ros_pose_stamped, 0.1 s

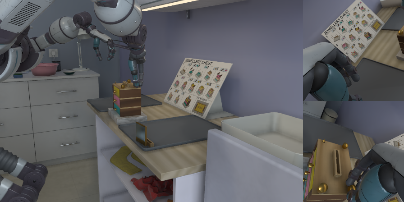R 650 12 183, 4 2 -100, 28 96 3, 5, tips 21 46 152, 34 73 155, 8 70 153. L 501 411 270, 5 -1 -100, -97 23 -5, 28, tips 22 -34 153, 34 -83 155, 9 -82 154. Base. Camera 529 -1208 388, 15 96 -23, 99 -15 0
right_pose: {position: {x: 0.6499, y: 0.0121, z: 0.1829}, orientation: {x: 0.142, y: 0.990, z: 0.014, w: 0.020}}
right_gripper: {position: 0.0052}
right_thumb: {thumb_x: 0.0212, thumb_y: 0.0461, thumb_z: 0.1524}
right_index: {index_x: 0.0344, index_y: 0.0729, index_z: 0.1547}
right_middle: {middle_x: 0.0084, middle_y: 0.0705, middle_z: 0.1532}
left_pose: {position: {x: 0.5006, y: 0.4113, z: 0.2705}, orientation: {x: -0.620, y: 0.784, z: -0.021, w: 0.017}}
left_gripper: {position: 0.0283}
left_thumb: {thumb_x: 0.0216, thumb_y: -0.0337, thumb_z: 0.1528}
left_index: {index_x: 0.0341, index_y: -0.0826, index_z: 0.1550}
left_middle: {middle_x: 0.0087, middle_y: -0.0821, middle_z: 0.1545}
base: {forward: 0.0000, left: 0.0000, turn_left: 0.000}

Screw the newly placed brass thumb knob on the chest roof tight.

right_pose: {position: {x: 0.6492, y: 0.0132, z: 0.1838}, orientation: {x: 0.223, y: 0.974, z: 0.012, w: 0.023}}
right_gripper: {position: 0.0000}
right_thumb: {thumb_x: 0.0246, thumb_y: 0.0665, thumb_z: 0.1447}
right_index: {index_x: 0.0317, index_y: 0.0613, index_z: 0.1505}
right_middle: {middle_x: 0.0078, middle_y: 0.0630, middle_z: 0.1496}
left_pose: {position: {x: 0.5006, y: 0.4119, z: 0.2703}, orientation: {x: -0.620, y: 0.784, z: -0.021, w: 0.017}}
left_gripper: {position: 0.0284}
left_thumb: {thumb_x: 0.0217, thumb_y: -0.0335, thumb_z: 0.1529}
left_index: {index_x: 0.0340, index_y: -0.0827, index_z: 0.1550}
left_middle: {middle_x: 0.0087, middle_y: -0.0820, middle_z: 0.1545}
base: {forward: 0.0001, left: -0.0001, turn_left: 0.000}
